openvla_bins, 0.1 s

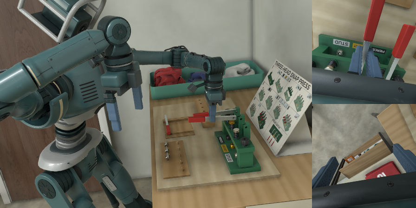R -69 26 800, 12 91 39, 38 -40 83, 110. L 218 53 1251, 3 92 39, -2 -39 92, 10. Base. Camera 735, -12 -91 -39

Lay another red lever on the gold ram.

128 128 128 128 128 128 255 130 128 128 128 128 128 0 128 128 128
